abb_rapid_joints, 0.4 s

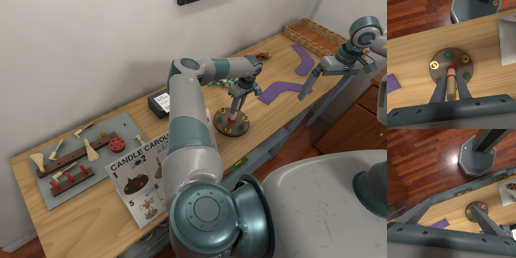R joints 94 61 -82 121 -83 99 -120, 501 -329 325, 0 0 -100, 0 100 0, 128. L joints 83 -1 -103 66 -91 75 -87, 647 -96 101, 0 0 -100, -42 91 0, 27. Torso joints 814. Base. Camera -1 299 885, 57 -17 -80, -18 -98 9
T_ROB_R: MoveAbsJ [94.0,61.2,-82.0,120.9,-82.5,98.9,-119.5], vmax, fine, tool0;
T_ROB_R: g_MoveTo 128.0;
T_ROB_L: MoveAbsJ [83.0,-1.3,-103.4,66.2,-91.2,74.7,-86.6], vmax, fine, tool0;
T_ROB_L: g_MoveTo 26.7;
Set_torso [814.1];
Set_base [0.0,0.0,0.0];

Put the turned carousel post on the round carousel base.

T_ROB_L: MoveAbsJ [83.1,-1.3,-103.7,66.5,-91.4,74.3,-144.1], vmax, fine, tool0;
T_ROB_L: g_MoveTo 20.7;
